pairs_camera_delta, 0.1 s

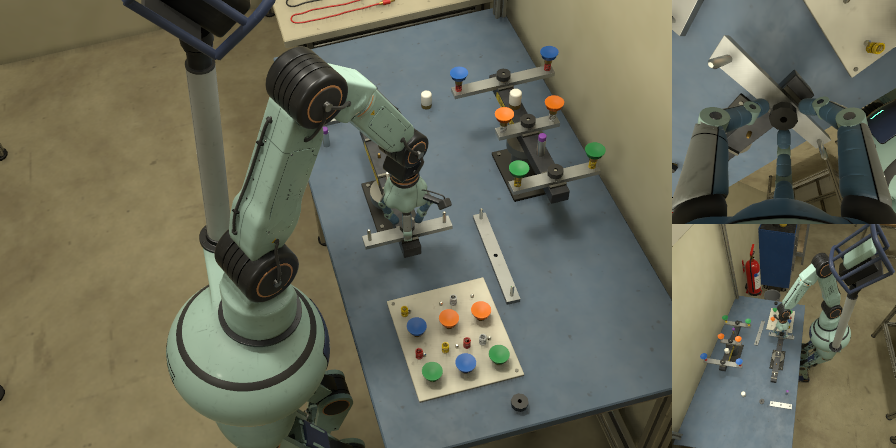R 153 -1 1876, 9 62 78, -87 44 -24, 40, tips 0 -28 146, 24 14 146, -24 14 146. Base. Camera 1597, -9 -62 -78

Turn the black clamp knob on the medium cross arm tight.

position x=+0 y=+0 z=+0 rotation rx=-0.1 ry=-0.2 rz=+0.1 grip=-1 index index_x=+0 index_y=+0 index_z=+0 middle middle_x=+0 middle_y=+1 middle_z=+0 | base forward=+0 left=+0 turn_left=+0.0
